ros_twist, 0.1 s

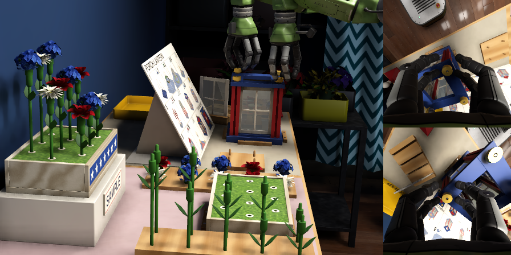R 624 -71 210, -5 -5 -100, -71 71 0, 30, tips 19 -23 146, 18 23 147, -18 23 146, -18 -23 146. L 500 71 209, -7 3 -100, 45 89 0, 30, tips 18 23 147, 18 -23 146, -18 -23 146, -18 23 146. Base. Camera 620 1903 537, 8 -96 -26, -100 -9 3

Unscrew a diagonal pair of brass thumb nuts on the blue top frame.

right_twist: {linear: {x: -0.007, y: 0.039, z: -0.003}, angular: {x: -0.02, y: -0.05, z: -2.14}}
right_gripper: {position: 0.030}
right_thumb: {thumb_x: 0.000, thumb_y: 0.000, thumb_z: 0.000}
right_index: {index_x: 0.000, index_y: 0.000, index_z: 0.000}
right_middle: {middle_x: 0.000, middle_y: 0.000, middle_z: 0.000}
right_ring: {ring_x: 0.000, ring_y: 0.000, ring_z: 0.000}
left_twist: {linear: {x: 0.029, y: 0.024, z: 0.002}, angular: {x: -0.03, y: 0.00, z: -2.13}}
left_gripper: {position: 0.030}
left_thumb: {thumb_x: 0.000, thumb_y: 0.000, thumb_z: 0.000}
left_index: {index_x: 0.000, index_y: 0.000, index_z: 0.000}
left_middle: {middle_x: 0.000, middle_y: 0.000, middle_z: 0.000}
left_ring: {ring_x: 0.000, ring_y: 0.000, ring_z: 0.000}
cmd_vel: {linear: {x: 0.000, y: 0.000}, angular: {z: 0.00}}
